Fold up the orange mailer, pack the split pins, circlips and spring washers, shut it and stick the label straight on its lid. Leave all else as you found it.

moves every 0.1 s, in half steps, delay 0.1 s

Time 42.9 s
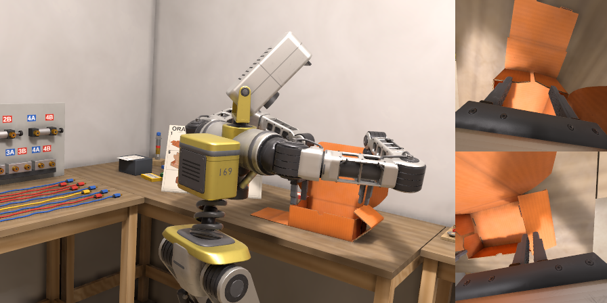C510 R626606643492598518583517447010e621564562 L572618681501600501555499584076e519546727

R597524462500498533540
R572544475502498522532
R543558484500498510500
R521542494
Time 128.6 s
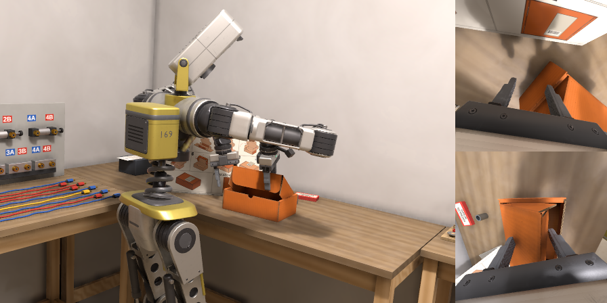C510 R547609694518594530468534412069e575556615 L509619728520598493597480486060e452533777

R507516457474500515500
R505508468468500520500e503480508
R500514477472498517500 L496502501
R499518488480500510500 L488464507
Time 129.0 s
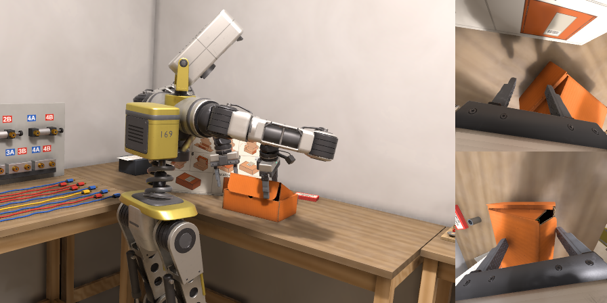C510 R548612688510598519466522408099e575554614 L509619728520598493597479486060e452533777

R498526491 L480426510e463450501
R499530493493500501500 L486436508
R499532493 L494476502
R499524496
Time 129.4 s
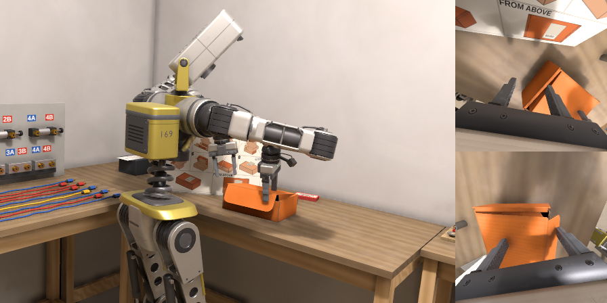C510 R547617687508599513466515407098e575556615 L506608729519598493597481486060e446526777

R501510494
R504478492
R509446488
R520428487
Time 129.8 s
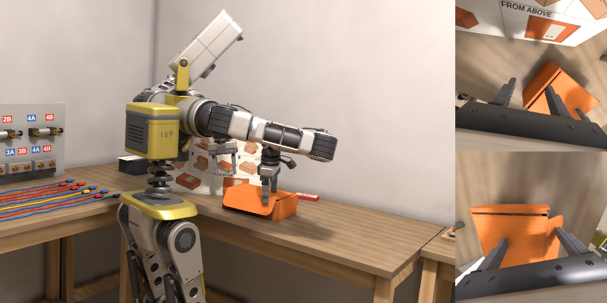C510 R548615686507599513466514407098e575554614 L506608729518598493597481486060e447526777

R529432485
R523458490
hold
hold
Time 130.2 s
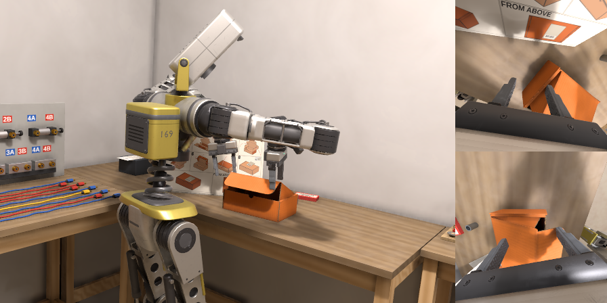C510 R552603684507599512466514407098e575550610 L506608729518598493597481486060e447526777

hold
R480494498504502499513 L508524497500504500500
R459488494508504497500 L515544493500506500500
R445492495508504494500 L515546493
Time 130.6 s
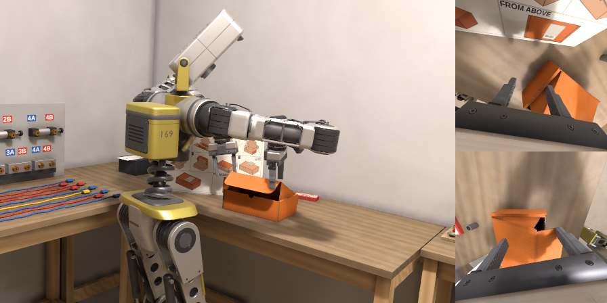C510 R549602683508599514465516408098e575550610 L507612729518598493597481484060e450528777

R443500499506504495500e505500526 L511534494500502500500
R460506501e504502522 L505528496
R484504502502502499500e503502510 L502522499
Re501498504 L500514500
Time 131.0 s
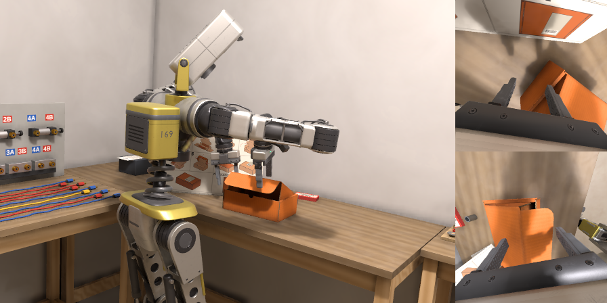C510 R540602683511598517463520409110e575550615 L509619728518598493597481483060e453532776

R501502502
hold
hold
R500500500
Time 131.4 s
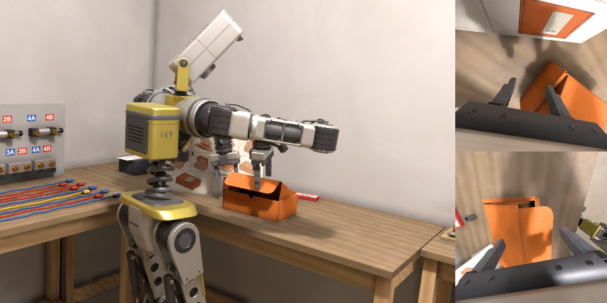C510 R540602683512598517463521409110e575550615 L509619728519598492596480483060e452532776

hold
hold
R499520506508500497500
R497534510514500492500
R501524514514500492500
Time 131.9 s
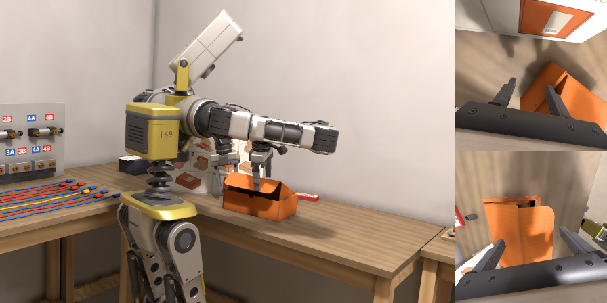C510 R539606684514596522464526411110e575552614 L509619728520598492596479483060e452532776

R509504518511498494500
R516500523509500495500
R518504526506500495490
R518508526503500498500
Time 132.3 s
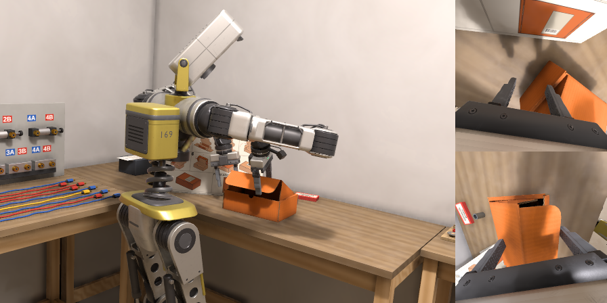C510 R542607689518594529465533412107e575554615 L509619728520598492596479483060e452532776

R518510526502500499483
R518510524
R516518518498500501490
R514518515496500501488
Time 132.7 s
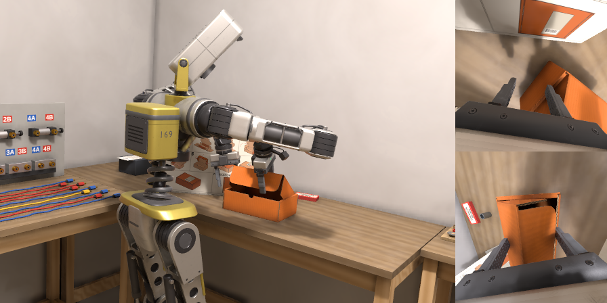C510 R545608694519593532465537414085e575555616 L509619728520598493596479483060e452532776

R509516508492500503500 L498508501
R504512502491500505500
R500512497488500504500
R499514496486500505500
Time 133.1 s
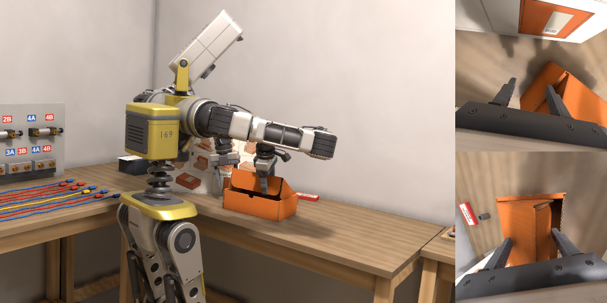C510 R546610695517595528464532412081e575555618 L509619728520598492596479483060e452532776

R499516496485500509500
R498514494485498509500
R497510492486498508500
R497508492489500506500
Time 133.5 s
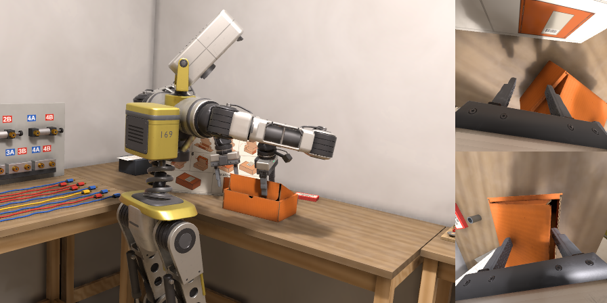C510 R546612694512597519463522410081e575555620 L509619728519598492596480483060e452532776

hold
hold
hold
R507506479491500505516
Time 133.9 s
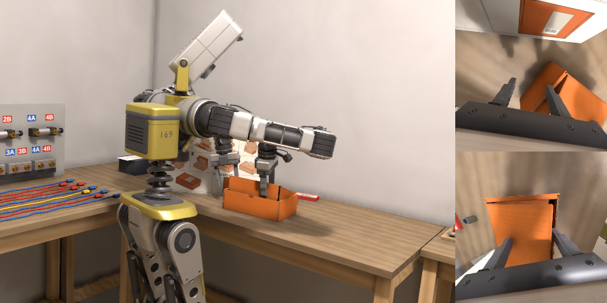C510 R545612693510598517463520409082e575555621 L509619728519598492596479483060e452532776

R510508464485500509519e501488479
R505508464485500509500
R495510471489500506500
R491516479
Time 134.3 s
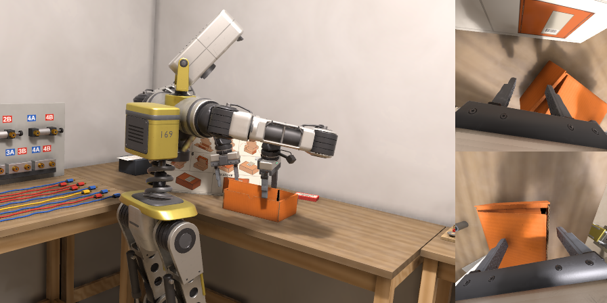C510 R546614687505599510462511408100e575554617 L509619728519598492596479483060e452532776

R491520485497500500500 L497504502
R493526491500500497500 L492480506
R495528494502500499500 L483448514
R496520495502500499500 L468418530e432452507
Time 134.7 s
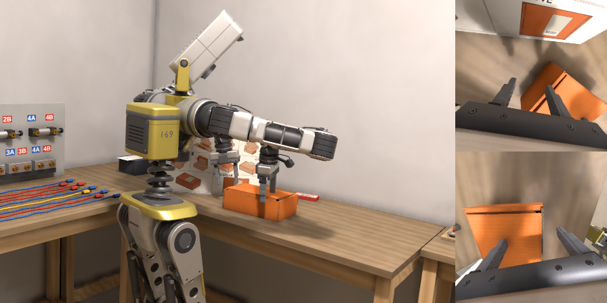C510 R545619685507599511462512408100e575556616 L507612730518598493597481483060e449529777

R499502496 L451408548500498500500e393452510
R505462496 L435422566499496498500e367478508
R514424499498498501494 L422440579497496500500e349506501
R517434502497484500500 L412450586496496498500e341530487
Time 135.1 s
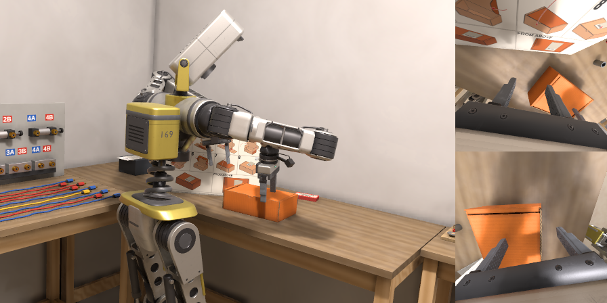C510 R546611684507599511462512408093e575553614 L495597742520598492597479485060e422524778

R519470505496470498494 L407456582498494497495e339548473
R526492508498464497500 L402458576498492494500e346566455
R530496509498462497493 L398460571498492494496
R530498509498462497500 L391460562498488491500
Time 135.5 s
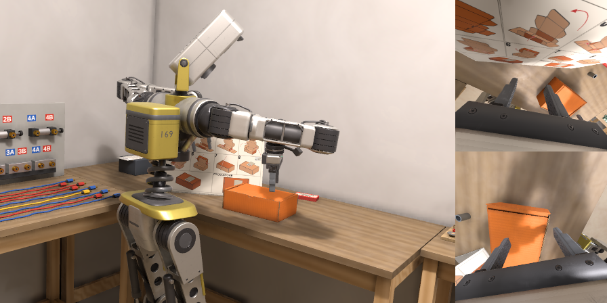C510 R551607686506599510486511402080e575550613 L475587759525596491596474491051e389538770

R531500511498462497494 L388462554499486488496
R530500509498462497500 L383466545502482486500
R530498509496462498493 L380472538503480485497e436614395
R530498509496464498500 L378480532504478482500e450596387
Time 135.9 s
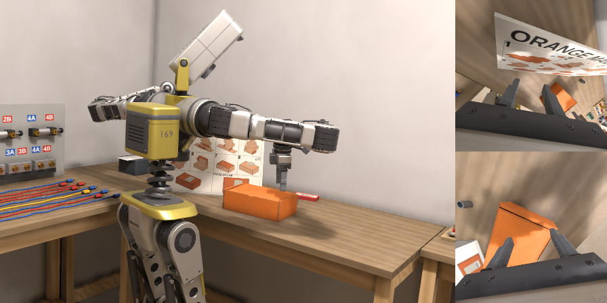C510 R558606688505599509514508401067e575549613 L451580769536593495593464502044e370562749

R531500511498464497494 L376488533504474479496e454558379
R531500511498462497500 L375500539504472479500e449518370
R530498509498462497493 L376508546504472479496e459502380
R530498509498462497500 L382518554504470476500e483516407
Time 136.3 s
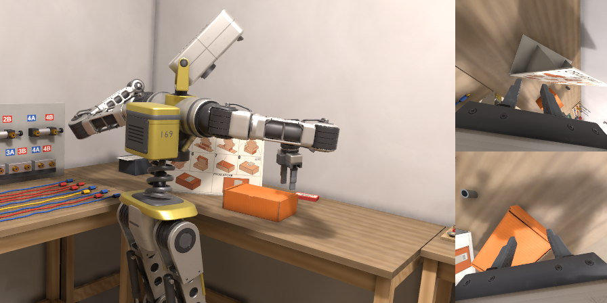C510 R564606690504600508541506409054e575548615 L425579777551586506584448518036e361569724

R531500511498462497494 L387528560503470475500e499528437
R531500511496462498500 L391536565502472476500e507528467
R530500509496464498493 L396540568500472477500e509524488
R530500509498464497500 L398544571499472476500e511520507
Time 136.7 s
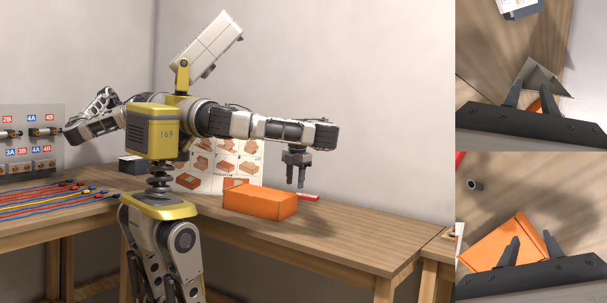C510 R571606692503600507564503423041e576548616 L402585790564575518567434533036e362575715

R530500509498462497494 L401546575498474474500e511514524
R531498511498462497500 L407552575498476474500e512508541
R529498511498466497500 L415560576496478475500e513504556
R518500506499478498500 L436574578496480478500e518504569
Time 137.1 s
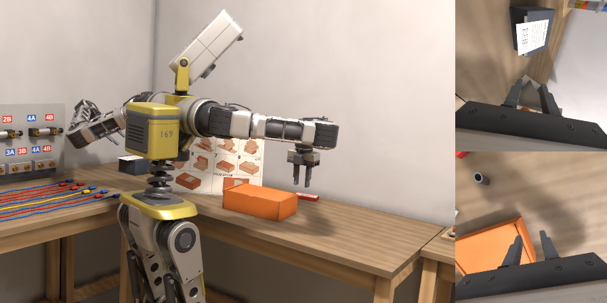C510 R578606694504600506582501443035e576547619 L382596806574561529546423545036e364577723

L461582571496484485500e522504571
L483556546497492492500
hold
L500502503
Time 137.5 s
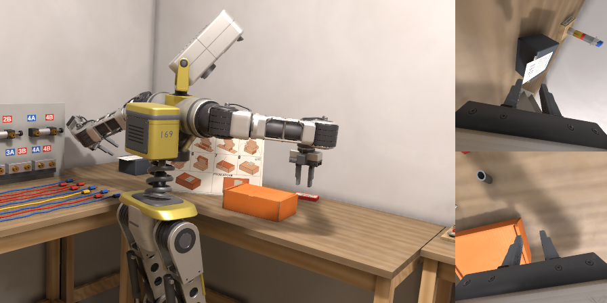C510 R578606695504600506584500446035e576547619 L377607816576556532537421549036e368577733

L500500500501498502500
hold
hold
L518532506
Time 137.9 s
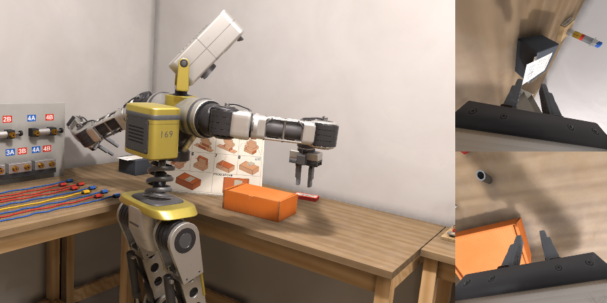C510 R578606695504600506584500446035e576547619 L377607816576556533537421549036e368578733

L535560513
L544548521500498500500
L542516525500498500482
L528488516
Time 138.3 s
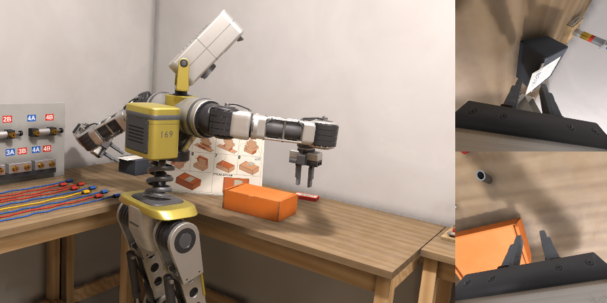C510 R578606695504600506584500446035e576547619 L386616819576556534536421549020e371582734

L509474505500500500480
L500480500
L498490497498500501500
L501470504497498502500e497492502
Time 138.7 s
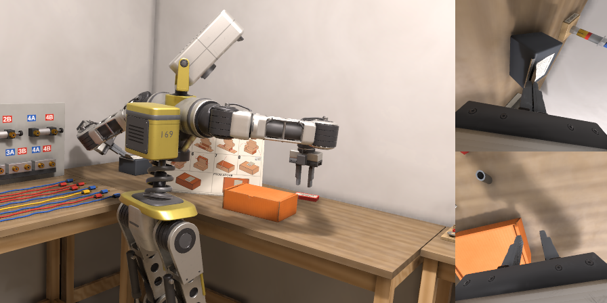C510 R578606694504600506584500446035e576547619 L387612820576556534536421550000e370581734

L507444509494498505500e492480509
L515410516494500505500e489468516
L525388516
L536380505500500500500
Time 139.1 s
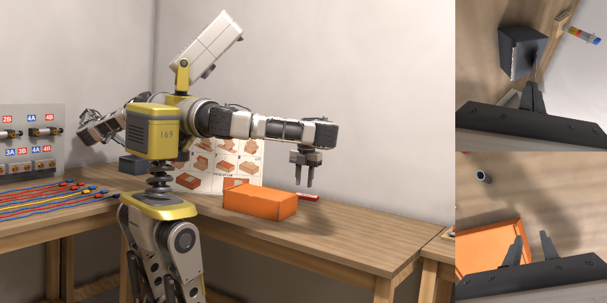C510 R578606694504600506584500446035e576548619 L390595823574560532538424553000e368575737

L547384489e490478500
L563394474e494490495
L577406463e495496491
L586418454e495498491
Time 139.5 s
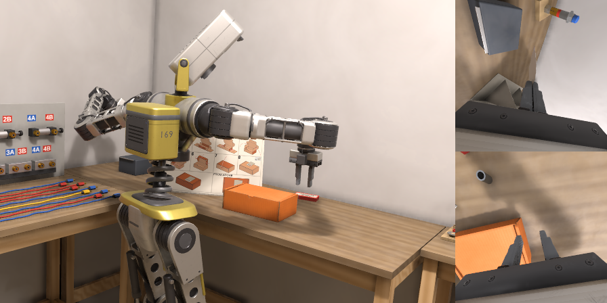C510 R578606695504600506584500446035e576547619 L403572818573560533538424552000e366571736

L590424450e496494498
L595428449e499492506
L598432447e502486516
L599436445e503484520
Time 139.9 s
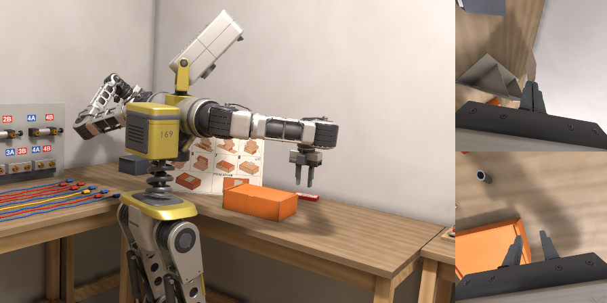C510 R578606695504600506584500446035e576547619 L423556807573560533538424552000e365570736

L598440444497500500500e504476528
L600444443e508468537
L603450440e513464543
L605454439498500501500e517456551
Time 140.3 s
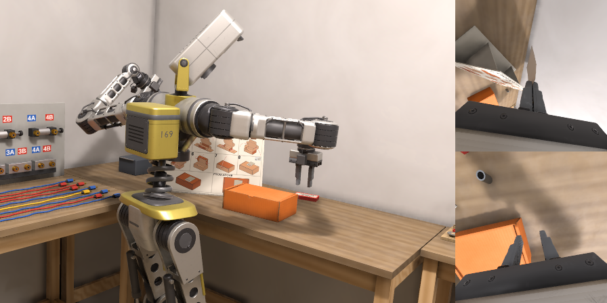C510 R578606694504600506584500446035e576547619 L444544794573560532539425553000e367563743

L603462437497500502500e524446557
L605470433494500502500e532440561
L606478430492500503500
L607488429492500506500
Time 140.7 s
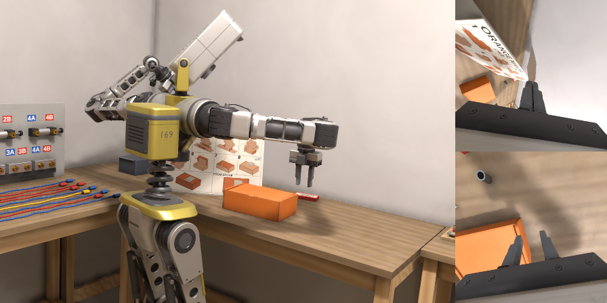C510 R578606695504600506584500446035e576547619 L467538780571564530541428556000e374550757

L606498428492500506500
L605508426491500505500
L601518424491498505500
L598528421492498506500e597424546
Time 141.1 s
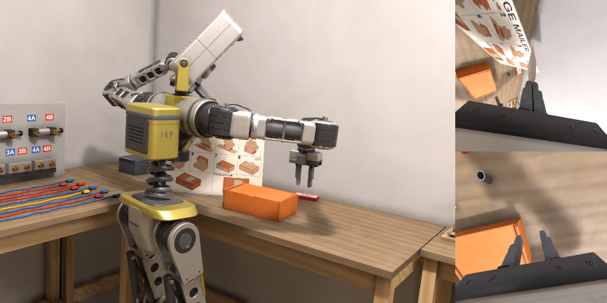C510 R578606695504600506584500446035e576547619 L491540762567569526544434561000e391534770

L595536421494498505500e607426536
L593542420492498503500e615434527
L588550421492498503500e623446518
L585556421494498502500e630454508
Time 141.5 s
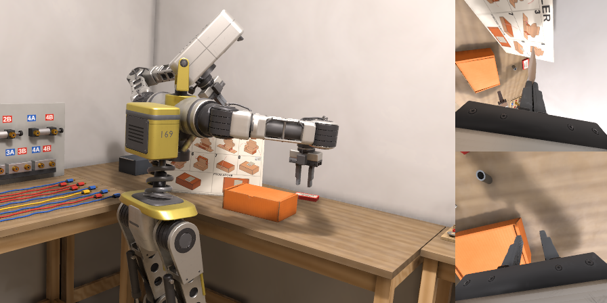C510 R578606695504600506584500446035e576547619 L508548747564573524546438564000e415520776

L581560419494498502500
L576564418496498501500
L573566418496498501500
L570568418497498500500
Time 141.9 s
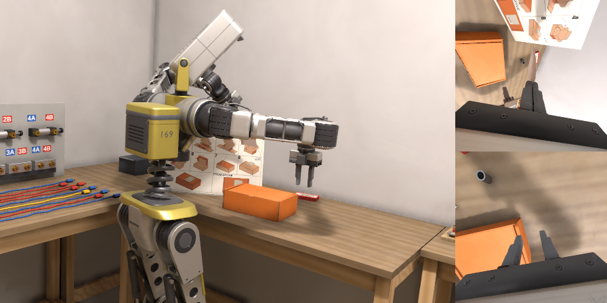C510 R578606695504600506584500446035e576547619 L525562729563574523546441567000e445515773

L569570416497498500500e633510452
L565572417497498500500e624518444
L560576418e616532437
L555586424499498498500e605546436
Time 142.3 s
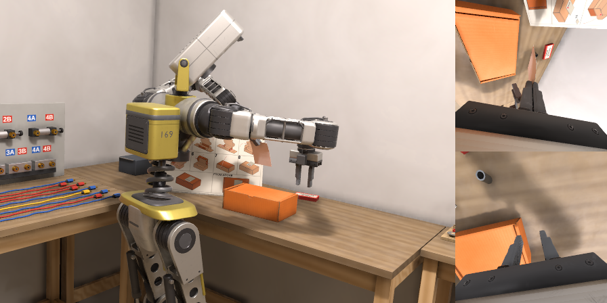C510 R578606694504600506584500446035e576547619 L538577711562575522545442568000e473519762

L548588435e586552441
L529556462
L510520487
hold
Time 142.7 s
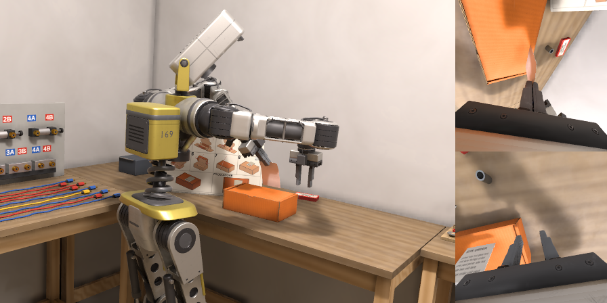C510 R578606695504600506584500446035e576547619 L545589701563575522544442569000e485526753

hold
hold
hold
L500500503
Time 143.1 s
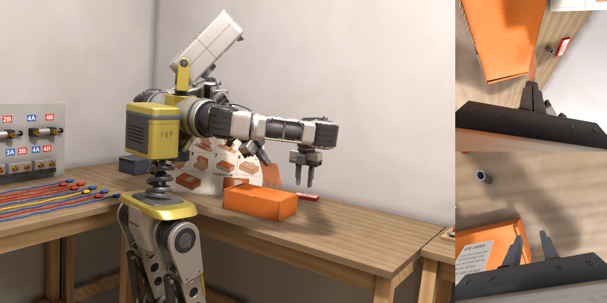C510 R578606694504600506584500446035e576547619 L545589702563575522544442569000e484526753

L501500504
hold
hold
hold
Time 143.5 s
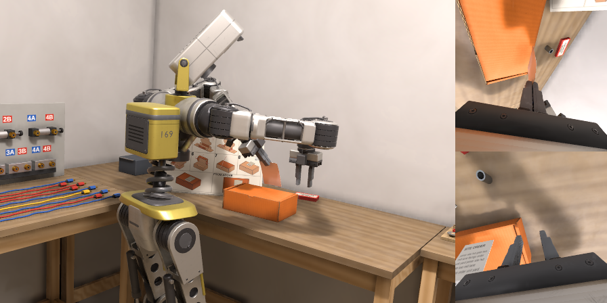C510 R578606694504600506584500446035e576547619 L545589702563575522544442569000e484526753

L500516500
L499532498
L492544486505500496500
L482548471509500493500
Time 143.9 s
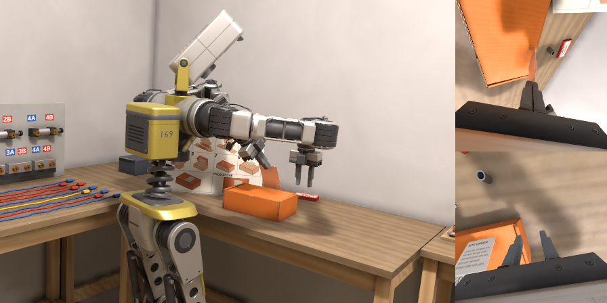C510 R578606695504600506584500446035e576547619 L544595701563574523544441568000e486529752

L477556464514500492500
L479560466514500492500
L485560474514500492500
L489552483511500491516
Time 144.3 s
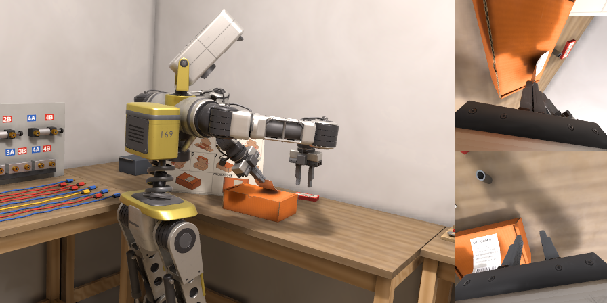C510 R578606694504600506584500446035e576547619 L540608694568567530540432562000e494538742

L495528494
L496504495498500501513
L489490486489500509500e495492509
R494500502 L475484474481500515510e491488517
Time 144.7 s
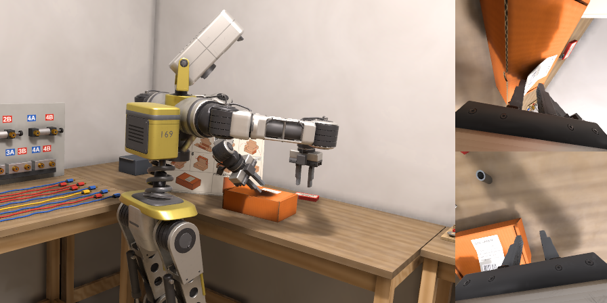C510 R578606695504600506584500446035e576548619 L538610692568567530540433562024e495540740

R462504519 L457472500479498519500e473480544
R424510539 L444460539483496521509e453466572
R403516548 L439462568484494522500e432462588
R404518547 L439472578484494522509e416468594
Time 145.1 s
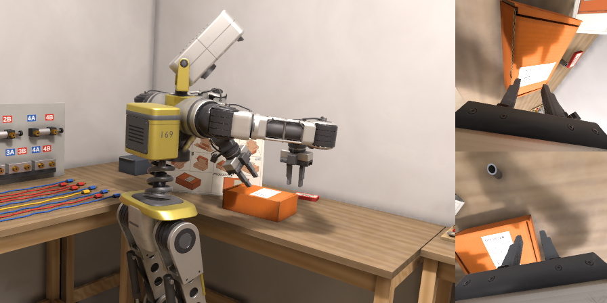C510 R565607701504600506584500446035e576548627 L528603698556580522547448571043e486534753

R412532546 L440480579484496522500e402474589
R422544543 L440482579484496522509e390476583
R452544527 L441482581486494521500e383480574
R483530508 L441482581486494521509e377484560
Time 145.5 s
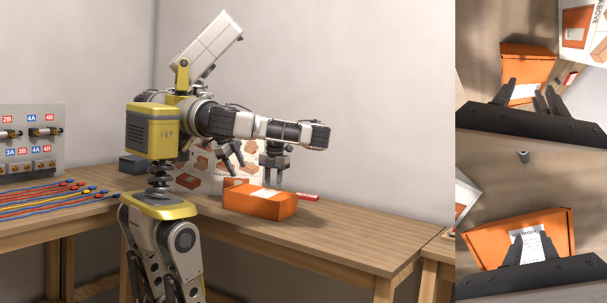C510 R549616709504600506584500446035e574553639 L515599715542590514551464578061e464529771

R497504492 L443482580484496522500
R491486482 L447484575486496521500
R481488466 L466490547493496513500
R472498454 L488496517
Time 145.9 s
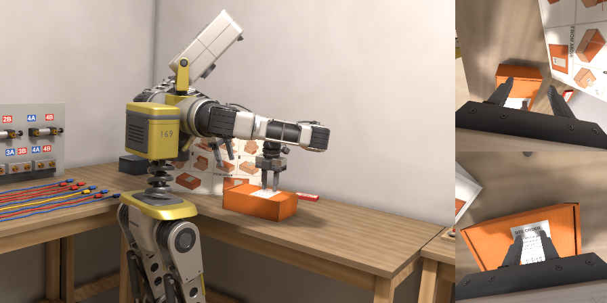C510 R546615705504600506584500446035e574553637 L504596730529596506553479583070e441528779

R480514465 L500500503501500502500
R492518486
R494504492
R491486485
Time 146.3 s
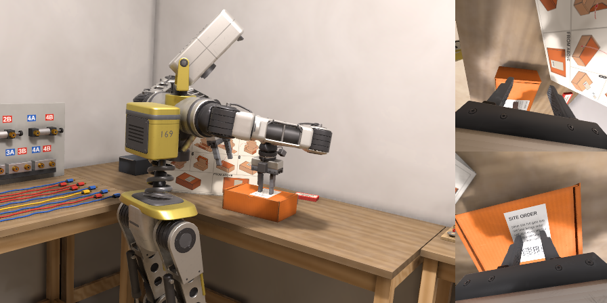C510 R544617701504600506584500446035e575554633 L504596730529596506553479582070e441528779

R480488468
R472498454e503494475
R479514466
R493518488
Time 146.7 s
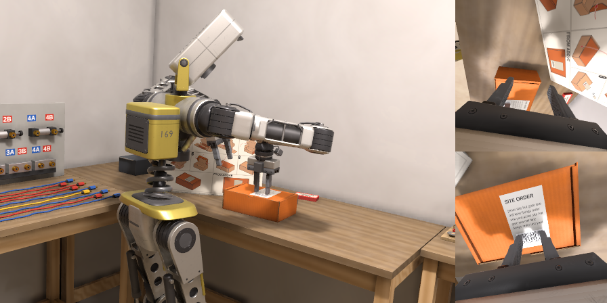C510 R540616694504600507584500446035e575553629 L504596730529596506553479582070e441528779

R499500498
R500480500
R501480502
hold
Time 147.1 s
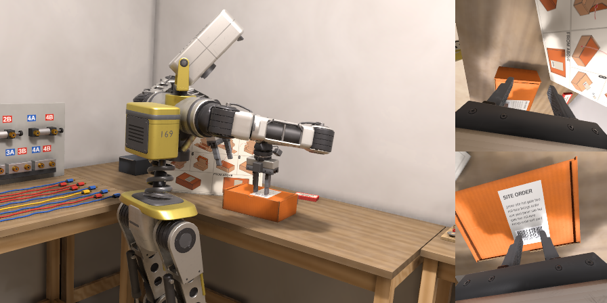C510 R539614693504600506584500446035e575553629 L504596730529596506553479582070e441528779

hold
R500500500
R502494499500500500507
R512464493
R530432487502500499513
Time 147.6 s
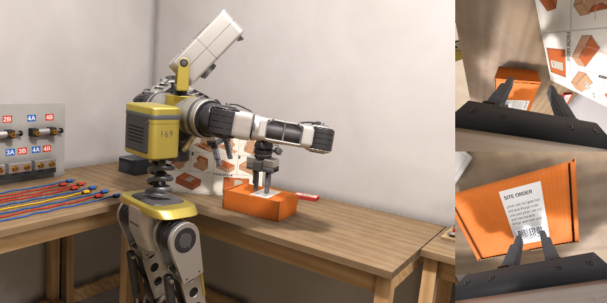C510 R540613693504600506584500446043e576551628 L504596730529596506553479582070e441528779

R553432477
R571448470502500499507
R581460467
R584464465502500499507
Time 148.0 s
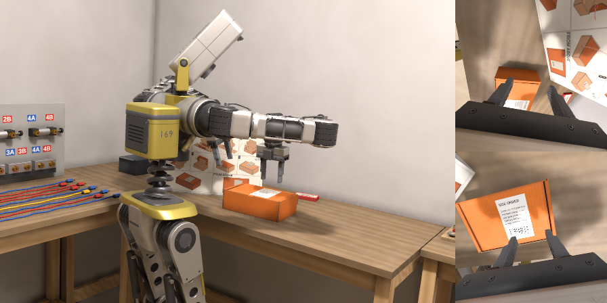C510 R552600688504600508584500446057e576545615 L504596730529596506553479582070e441528779

R586468464
R586468464502500499507e488482446 Le500502500
R587468465
R578470467
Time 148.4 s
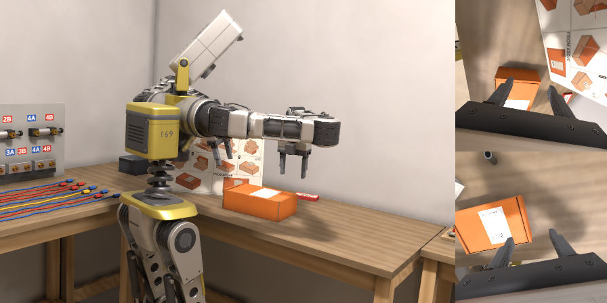C510 R570593680505599509584501446071e573542602 L504596730529596506553479582070e441528779

R550480479
hold
R503500500500500497500 L500500500
hold
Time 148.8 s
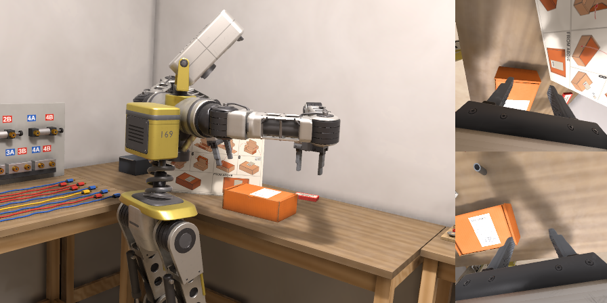C510 R579589676505599509584501446071e572542600 L504596730529596506553479582070e441528779

hold
hold
hold
hold
